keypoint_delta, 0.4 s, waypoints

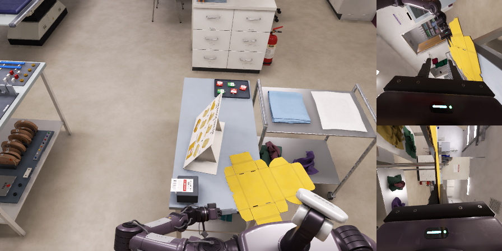R 600 1337 754, -22 0 98, -6 -100 -1, 3. L 217 1230 603, 98 10 16, -16 87 47, 40. Base. Camera 2181, 1 73 68, 100 -1 0

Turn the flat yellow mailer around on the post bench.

R547501509445495480445504480 L494517490497496513496491524 B500500500
